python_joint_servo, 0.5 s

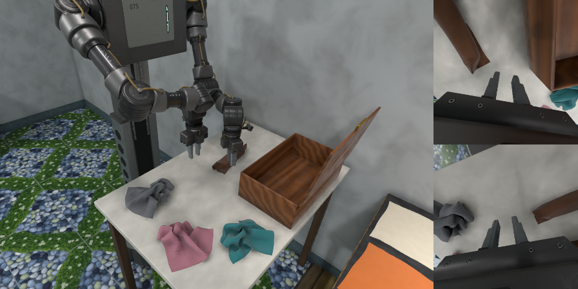R joints 58 1 -93 84 -83 -32 173, 395 -6 112, 0 -1 -100, 1 100 -1, 27. L joints 23 -9 -13 76 -31 -98 -69, 532 80 112, 5 0 -100, 91 -41 5, 27. Torso joints 945. Base. Camera 1126 -614 822, -58 59 -57, 69 72 4
right.servo_j([1.010, 0.023, -1.616, 1.468, -1.455, -0.552, 3.012])
right.gripper.move(0.027)
left.servo_j([0.394, -0.157, -0.219, 1.322, -0.537, -1.708, -1.201])
left.gripper.move(0.027)
torso.move(0.945)
base.move(0.000, 0.000, 0.000)

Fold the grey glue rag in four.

right.servo_j([1.007, 0.032, -1.612, 1.478, -1.450, -0.556, 3.017])
left.servo_j([0.395, -0.158, -0.224, 1.321, -0.535, -1.709, -1.198])
base.move(0.000, 0.000, -0.230)
